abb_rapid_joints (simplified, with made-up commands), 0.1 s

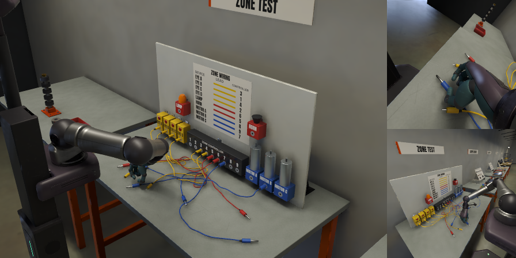R joints 70 87 62 111 127 -55 109, 345 -9 27, -21 -2 -98, -7 100 0, 10, tips 18 29 106, 18 65 107, 6 44 74, -10 40 66, -22 39 60. Torso joints 801. Base. Camera -447 -1404 1077, 56 69 -45, 77 -64 -2
MoveAbsJ [69.7,86.9,62.3,111.2,126.7,-55.3,109.0], v10, fine, tool0;
g_MoveTo 10.2;
Set_thumb [17.6,29.2,105.8];
Set_index [17.8,64.8,107.4];
Set_middle [6.1,44.0,73.6];
Set_ring [-9.9,40.3,65.8];
Set_little [-21.6,39.3,59.6];
Set_torso [800.8];
Set_base [0.0,0.0,0.0];

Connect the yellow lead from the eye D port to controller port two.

MoveAbsJ [61.9,87.7,64.4,100.5,131.4,-68.6,102.6], v500, fine, tool0;
g_MoveTo 11.9;
Set_thumb [17.3,27.8,106.0];
Set_index [17.6,66.1,107.6];
Set_middle [5.6,44.0,74.0];
Set_ring [-9.9,40.4,66.4];
Set_little [-21.7,39.2,59.8];
